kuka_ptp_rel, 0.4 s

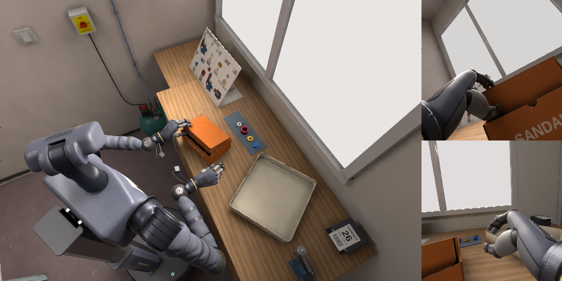R joints 6 35 -61 126 -64 -89 125, 449 -160 161, 86 10 -51, 41 -72 55, 30, tips 15 24 125, 24 69 125, 6 69 126, -10 40 66, -21 39 59. L joints 15 41 -55 109 -76 -34 118, 537 92 146, 77 -38 -50, -51 10 -86, 39, tips 17 -18 124, 24 -71 126, 7 -72 125, -10 -41 64, -22 -39 58. Torso joints 802. Base. Camera 61 -441 1223, 39 31 -86, 60 -80 -2

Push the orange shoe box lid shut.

R: PTP_REL {A1 -0.99, A2 4.14, A3 11.63, A4 6.77, A5 19.59, A6 -4.79, A7 -0.05}
R: GRIP(30.0)
L: PTP_REL {A1 8.22, A2 6.12, A3 -5.63, A4 7.84, A5 34.93, A6 -2.06, A7 -24.51}
L: GRIP(46.7)
L: SET_thumb({thumb_x 0.3, thumb_y 4.0, thumb_z -0.7})
L: SET_index({index_x 0.9, index_y -5.4, index_z 1.0})
L: SET_middle({middle_x 0.0, middle_y -4.5, middle_z 0.2})
